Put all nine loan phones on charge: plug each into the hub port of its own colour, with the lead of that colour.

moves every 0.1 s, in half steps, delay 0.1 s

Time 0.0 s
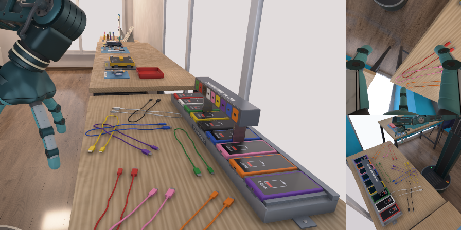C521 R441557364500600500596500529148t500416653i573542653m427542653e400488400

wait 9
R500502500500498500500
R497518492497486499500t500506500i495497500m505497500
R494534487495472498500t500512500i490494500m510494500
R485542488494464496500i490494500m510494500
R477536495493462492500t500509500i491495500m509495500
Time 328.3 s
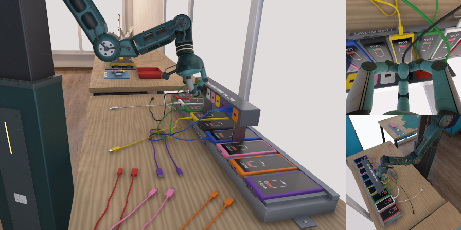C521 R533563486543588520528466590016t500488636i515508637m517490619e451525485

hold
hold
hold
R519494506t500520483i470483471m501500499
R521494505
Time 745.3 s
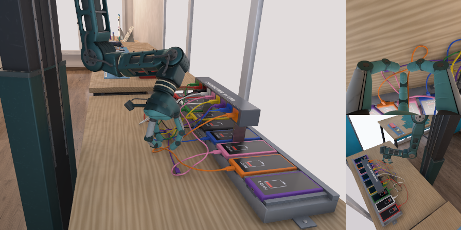C521 R498585423505600500555497584026t500482636i516509637m476514653e444530465

R459522546500486500500
R479530548500488500500
R494534532
R499534515
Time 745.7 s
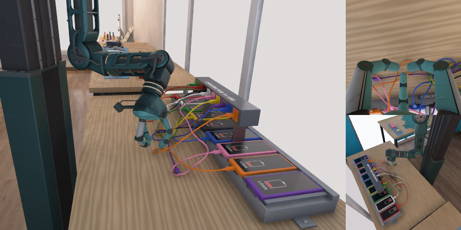C521 R492591432505600500548498588026t500482636i516509637m476514653e435530468

R501530504
R499524498
R492514484
R482506468
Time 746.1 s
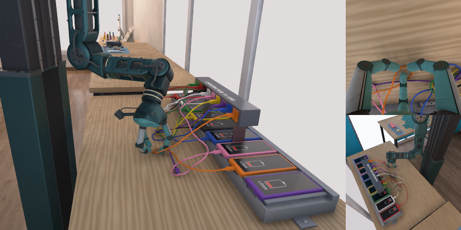C521 R492596432506600500547497588026t500482636i516509637m476514652e435530468

R476504455
R477504451m500500502
R480504450m500500503
R482504449
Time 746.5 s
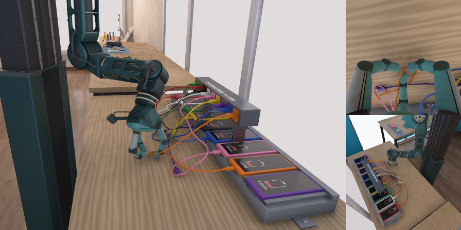C521 R488595422506600501547496588026t500482636i516509637m477513652e436530469

R482506449499500503500m500500503
R483508446m499501502
R485508446m498501502
R488508447m496502501
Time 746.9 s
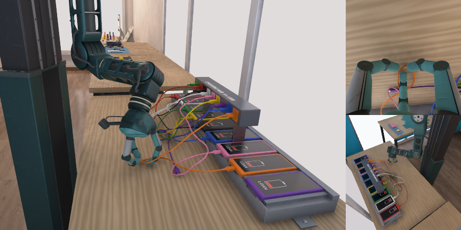C521 R485595412507600500547497588025t500482636i516509637m478513653e439530468

R492508446m495503500
R495508444m494504499
R498506446m493504499
R499506454
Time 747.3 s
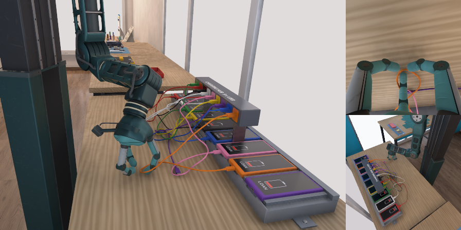C521 R484596401506600500547497588027t500482636i516509637m475515651e444530464

R498504471m496502501
Rm500500503
Rm505497504
Rm510494503
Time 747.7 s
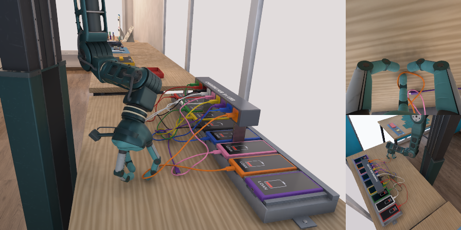C521 R484595398506600500547497588028t500482636i516509637m473515652e445530462

Rm511494502
Rm512493500
R495510498m511493497
R492510482m508495495
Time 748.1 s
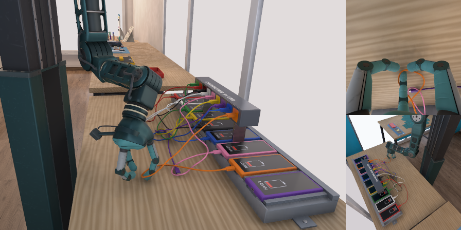C521 R485595397507600500547497588022t500482636i516509637m481511655e445530462

R490508465m499501496
R494504453m490506498
R499500449m489506498
R508498449m486508500
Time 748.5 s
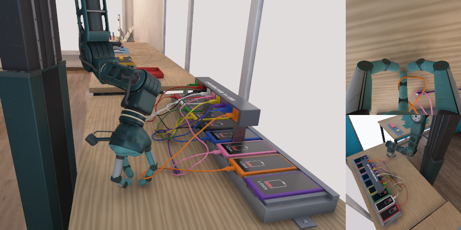C521 R484596389505600500547497588025t500482636i516509637m478513650e449529456

R513498451m493504502
R517498452m500500503
R520498453m504497502
R522498454m507496501
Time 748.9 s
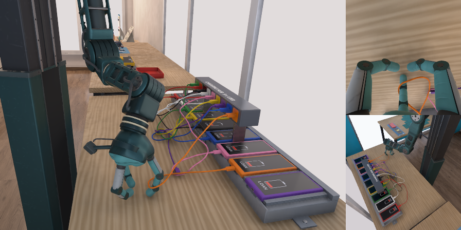C521 R487595379505600500547497588029t500482636i516509637m473516652e455527447

R525500455500500500500m509495501
R528500458m507496501
R531502462
R533502461m501500500
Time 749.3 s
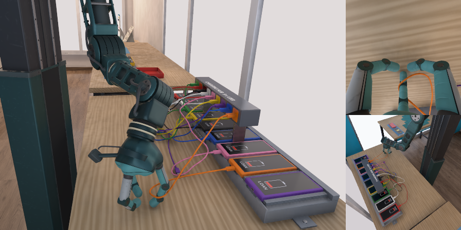C521 R493595370505600500547497588022t500482636i516509637m481511653e461522438

R533502461m495503500
R534502465m491505500
R534502469m488507499
R531502472m489506499
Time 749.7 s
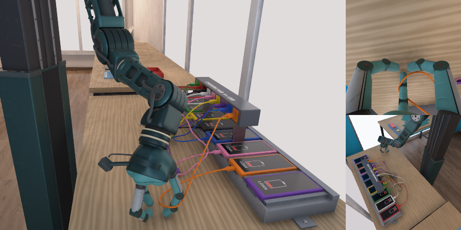C521 R500595363505600500547497588028t500482636i516509637m474515652e468516429

R526500478m494504500
R518490492m503498501
R508478504m508495501
R499462515m509495500
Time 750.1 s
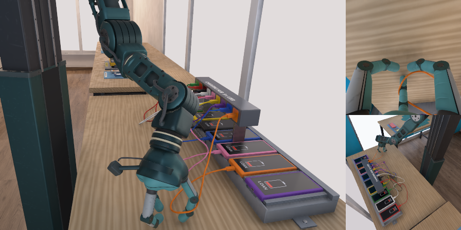C521 R504593361505600500547497588031t500482636i516509637m470517653e472513426

R495448521
R490440525
R486444526
R490466518
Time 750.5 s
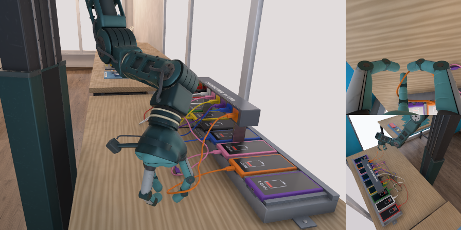C521 R502582366505600500547498588026t500482636i516509637m476514652e467519433

hold
R500500500
hold
hold
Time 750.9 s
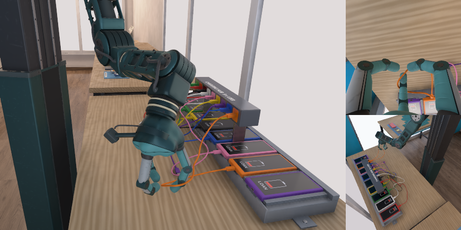C521 R502580366505600500547497588026t500482636i516509637m476514652e466519434

hold
R504530482500500494500
R508560463500500489500
R509572465500500487500
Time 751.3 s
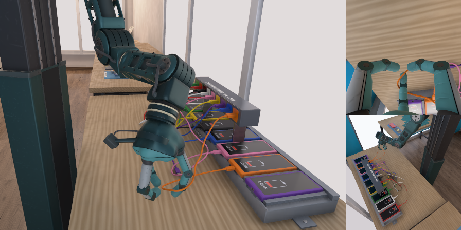C521 R503586363509600501547495588026t500482636i516509637m476514652e467517430

R510564480500500489500
R512540504500500494500
R515514524
R518500540499502503500
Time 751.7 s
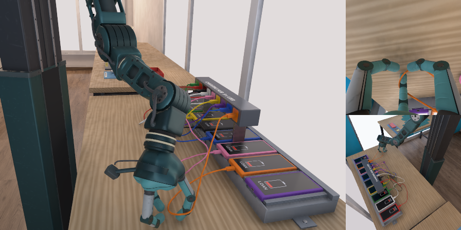C521 R506595363514599501546493588027t500482636i516509637m475514652e469516429

R518496545498502507500
R512498530
hold
hold
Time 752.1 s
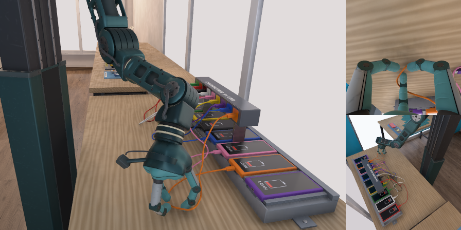C521 R508595369511599500547495588026t500482636i516509637m476514652e469518433

hold
R500490506
R501476516
R501460521501500502500
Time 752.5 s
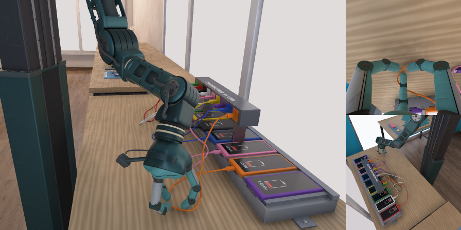C521 R508593370511599500547495588026t500482636i516509637m476514652e468519434

R496446520499500504500
R484438522500500506500
R477444525502502506500
R483464517
